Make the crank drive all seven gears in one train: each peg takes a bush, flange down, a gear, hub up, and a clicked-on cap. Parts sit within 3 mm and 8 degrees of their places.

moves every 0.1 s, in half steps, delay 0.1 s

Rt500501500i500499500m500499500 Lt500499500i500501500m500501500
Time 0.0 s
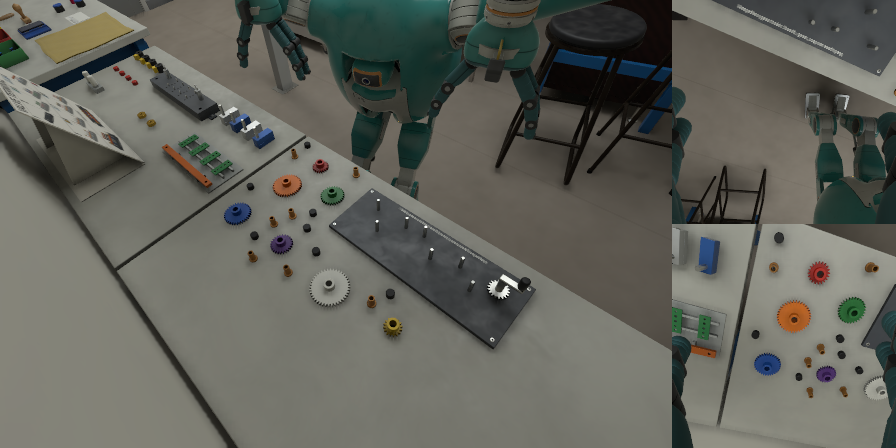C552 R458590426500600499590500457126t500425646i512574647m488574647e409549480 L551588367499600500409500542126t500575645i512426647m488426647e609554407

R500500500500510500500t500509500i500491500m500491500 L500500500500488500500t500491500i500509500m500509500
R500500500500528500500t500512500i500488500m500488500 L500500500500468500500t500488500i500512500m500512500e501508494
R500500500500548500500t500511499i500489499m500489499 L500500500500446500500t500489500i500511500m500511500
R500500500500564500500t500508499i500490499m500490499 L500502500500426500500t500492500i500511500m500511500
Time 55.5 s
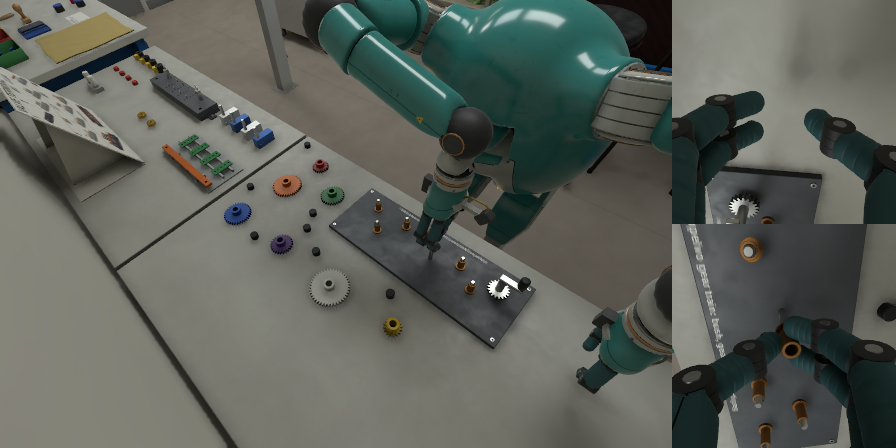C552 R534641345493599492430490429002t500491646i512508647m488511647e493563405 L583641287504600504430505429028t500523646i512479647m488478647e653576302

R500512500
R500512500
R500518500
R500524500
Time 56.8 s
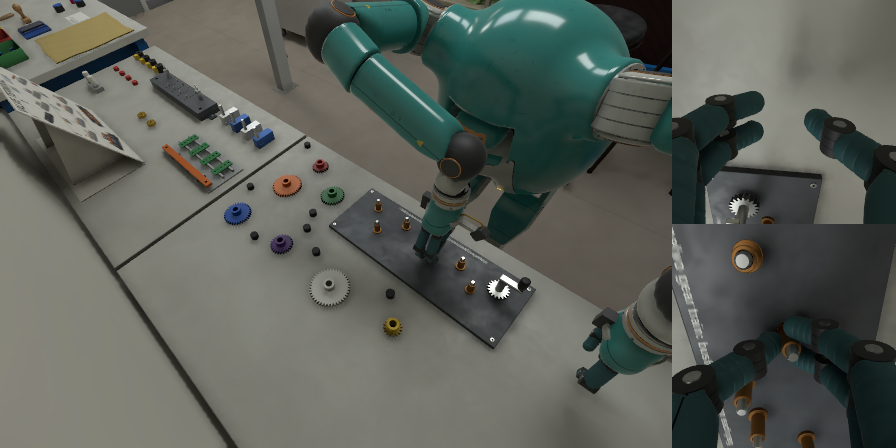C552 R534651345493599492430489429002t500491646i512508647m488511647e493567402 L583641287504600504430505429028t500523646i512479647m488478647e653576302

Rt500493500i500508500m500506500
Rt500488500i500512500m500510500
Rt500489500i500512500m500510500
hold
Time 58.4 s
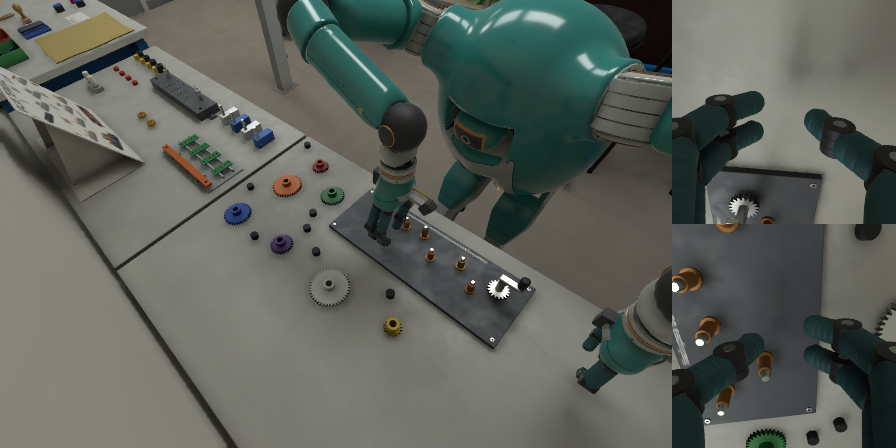C552 R508641355494600493430491429027t500478645i512521647m488521647e478564422 L583641287504600504430505429028t500523646i512479647m488478647e653576302

R396502537e460510567
R396502537502500499500e465512565
R398502537e472512560
R398502537
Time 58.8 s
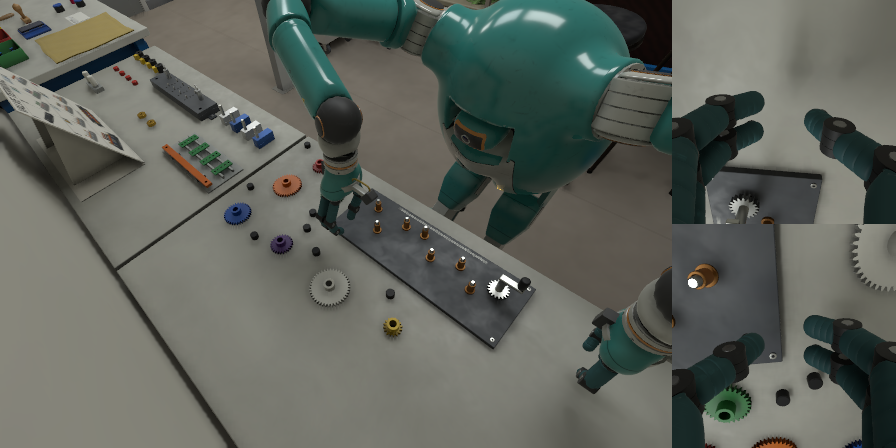C552 R487642362495600494430492429027t500478645i512521647m488521647e471566433 L583642287504600504430505429028t500523646i512479647m488478647e653576302

R396502537
R396504537503500500500
R396504537
R397504536502500499500e490512535
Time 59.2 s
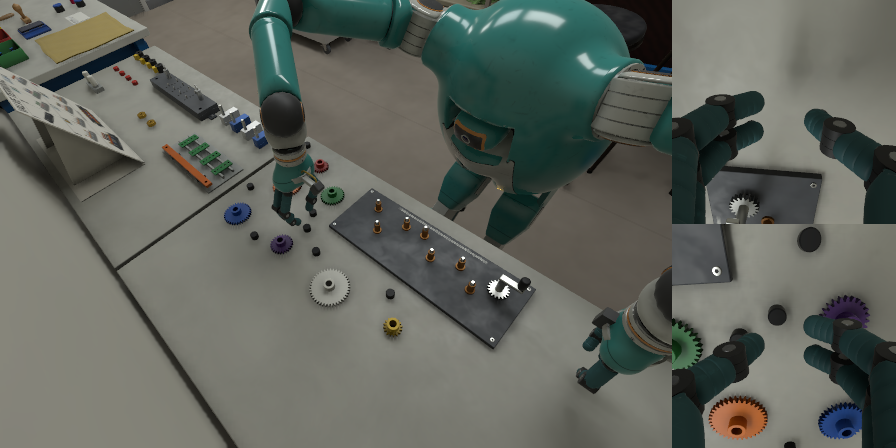C552 R462643372495600495430493429027t500478645i512521647m488521647e465571448 L583641287504600504430505429028t500523646i512479647m488478647e653576302

R396506537e492512528
R398508537e491518520
R398510537e493518516
R400512536500500500500
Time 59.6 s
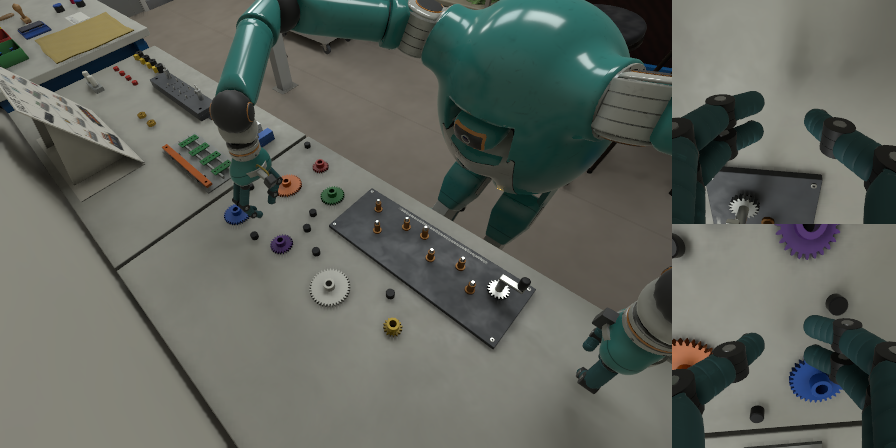C552 R442644379496600496430494429027t500478645i512521647m488521647e464573452 L583641287504600504430505429028t500523646i512479647m488478647e653576302

R410516533
R435518522
R463518512
R485510504
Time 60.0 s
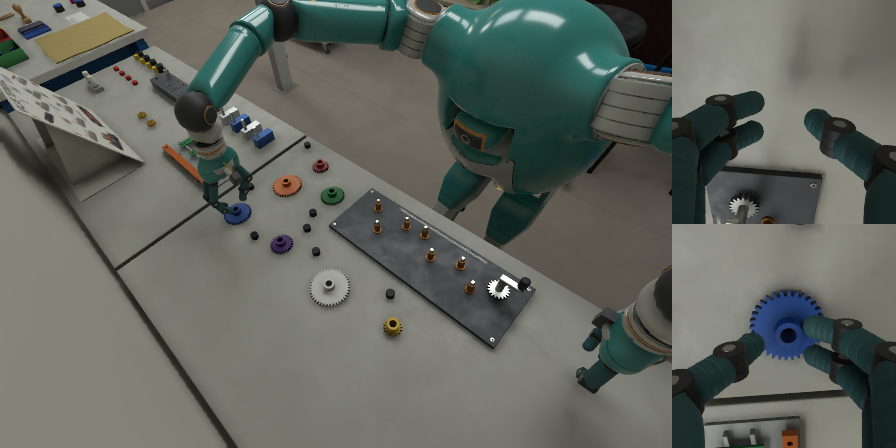C552 R425648386497600496430495429027t500478645i512521647m488521647e462578453 L583641287504600504430505429028t500523646i512479647m488478647e653576302

hold
hold
R502516499
R502528499
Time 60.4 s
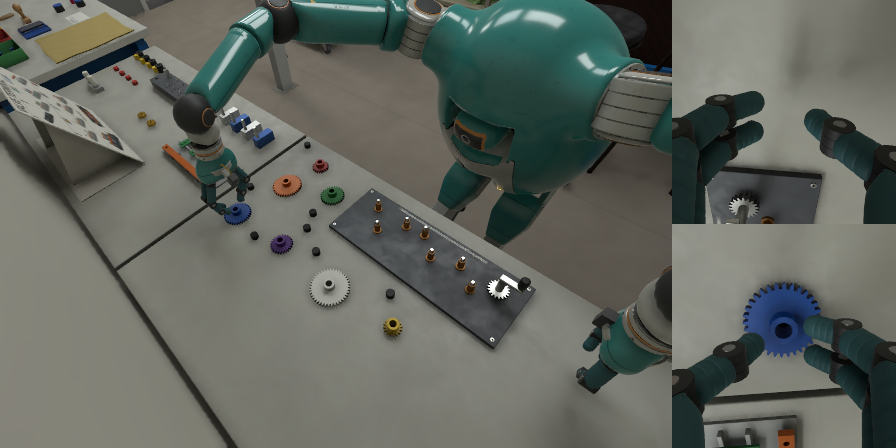C552 R424649386496600496430494429027t500478645i512521647m488521647e462579452 L583641287504600504430505429028t500523646i512479647m488478647e653576302

R502526499
R500514500
R500506500
hold
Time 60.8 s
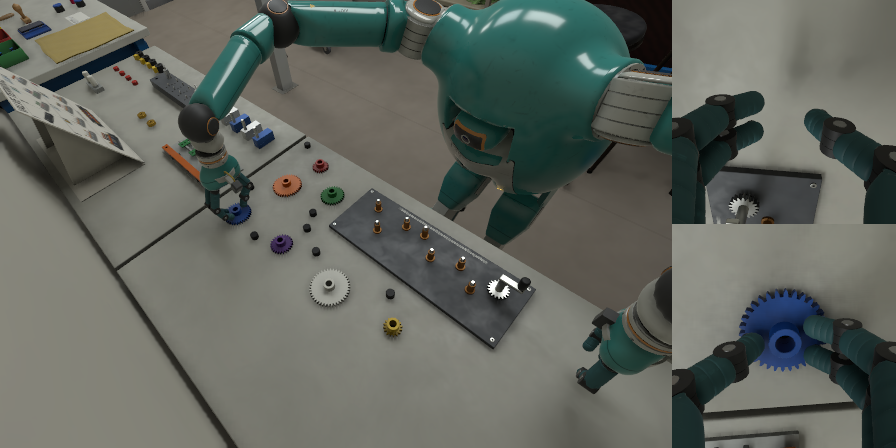C552 R424653386496600496430494429027t500478645i512521647m488521647e462581452 L583641287504600504430505429028t500523646i512479647m488478647e653576302

hold
Rt500505500i500495500m500495500
hold
Rt500505500i500495500m500495500
Rt500505500i500495500m500495500
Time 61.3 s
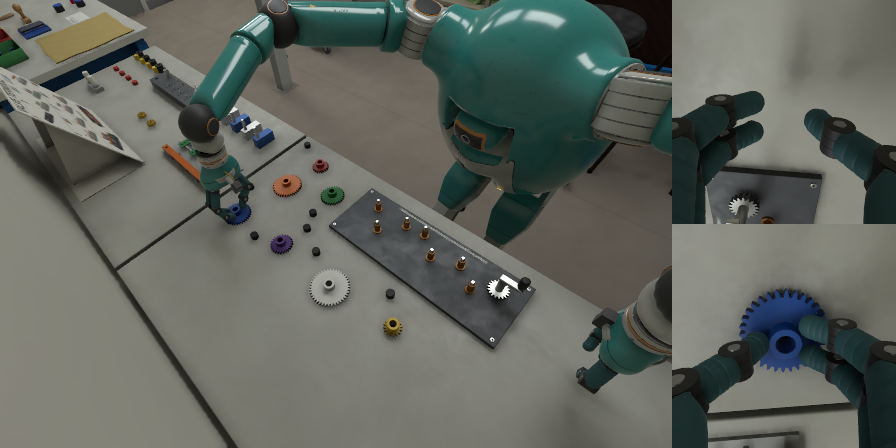C552 R424653386496600496430494429018t500482645i512517647m488517647e462581452 L583641287504600504430505429028t500523646i512479647m488478647e653576302

Rt500505500i500495500m500495500
Rt500501499i500499499m500499499
Rt500504498i500497498m500497498
Rt500508496i500494497m500494497
Rt500509497i500493498
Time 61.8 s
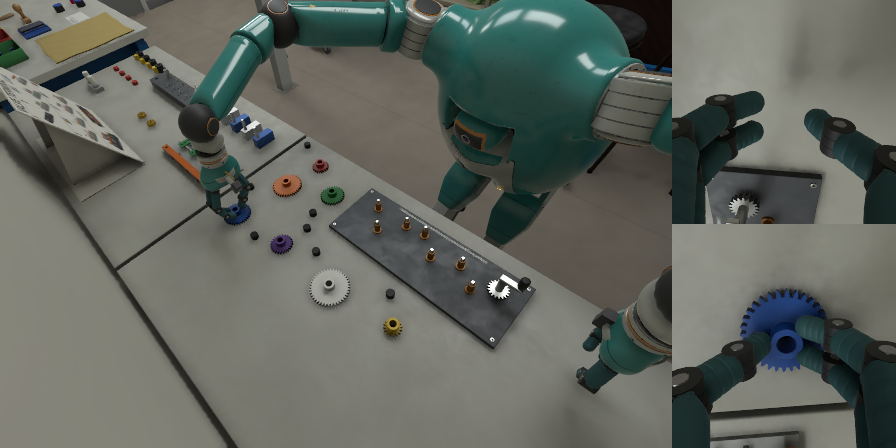C552 R424653386496600496430494429016t500483646i512516647m488516647e462581452 L583641287504600504430505429028t500523646i512479647m488478647e653576302

Ri500494498m500494498
R500492500t500508497
R502480499
R519466492
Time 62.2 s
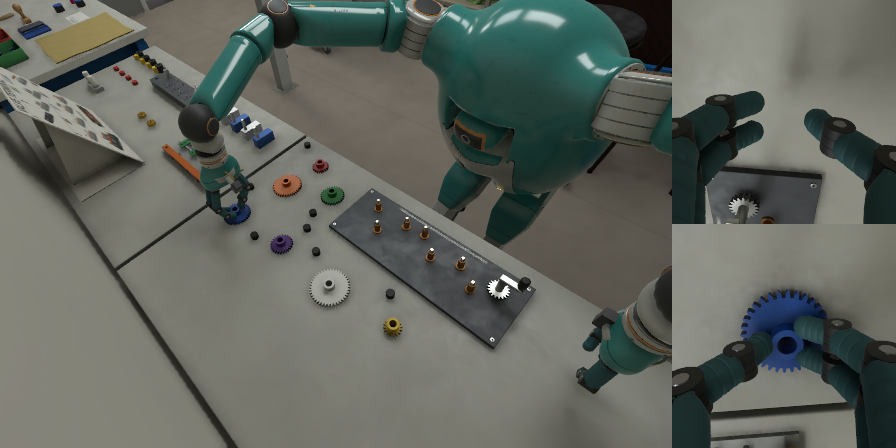C552 R424652386496600496430494429014t500484645i512515646m488515646e462581452 L583641287504600504430505429028t500523646i512479647m488478647e653576302

R547456479e507466499
R569456467
R585464458502498499500
R594476456
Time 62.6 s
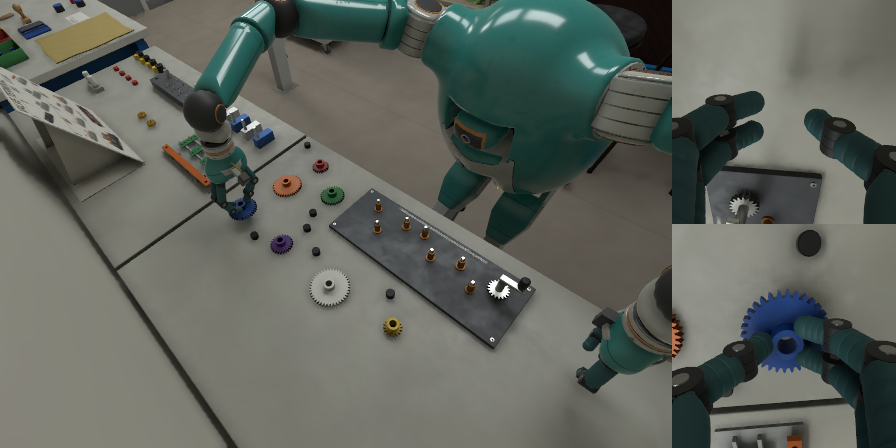C552 R436644380496600496430494429014t500484645i512515646m488515646e464574451 L583641287504600504430505429028t500523646i512479647m488478647e652576302

R595480455e511478475
R595482455e514474470
R595486455
R594490456500498500500
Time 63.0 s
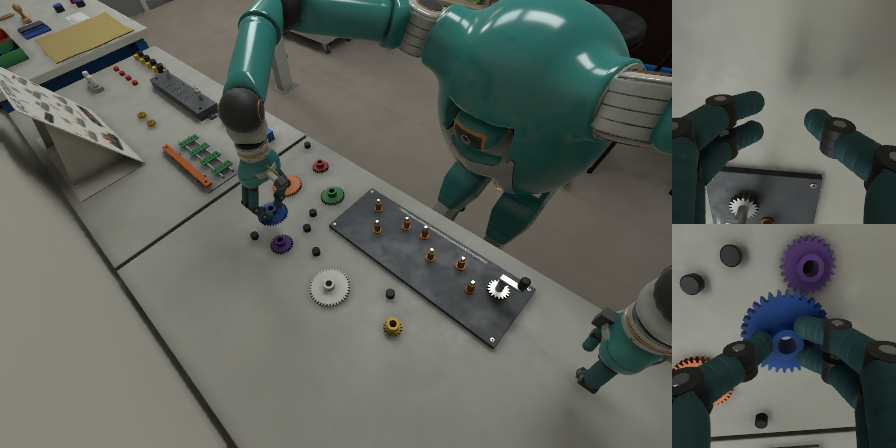C552 R454640371496600496431495428014t500484645i512515646m488515646e466570446 L583641287504600504430505429028t500523646i512479647m488478647e652576302

R595492455
R597490454e522484448
R597492454e527482444
R595496455e530486442
